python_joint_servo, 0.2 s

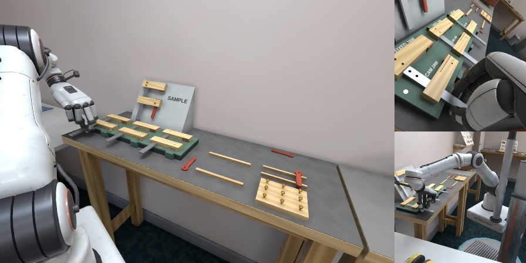R joints -77 42 63 -74 137 94, 290 532 33, 2 -2 -100, 36 -93 3, 13, tips 22 49 176, 34 84 178, 9 84 178, -14 61 79, -31 60 72. Torso joints 388. Base. Camera 95 -330 392, 65 63 -42, 72 -69 6
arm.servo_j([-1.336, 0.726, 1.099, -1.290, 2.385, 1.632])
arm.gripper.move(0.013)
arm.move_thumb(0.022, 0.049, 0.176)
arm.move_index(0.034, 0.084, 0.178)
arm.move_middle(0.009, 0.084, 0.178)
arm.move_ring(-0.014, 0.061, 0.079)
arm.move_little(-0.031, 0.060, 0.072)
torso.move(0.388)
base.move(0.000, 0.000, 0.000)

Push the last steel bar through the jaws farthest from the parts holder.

arm.servo_j([-1.335, 0.727, 1.096, -1.291, 2.387, 1.627])
arm.gripper.move(0.000)
arm.move_thumb(0.026, 0.085, 0.160)
arm.move_index(0.030, 0.065, 0.171)
arm.move_middle(0.008, 0.066, 0.169)
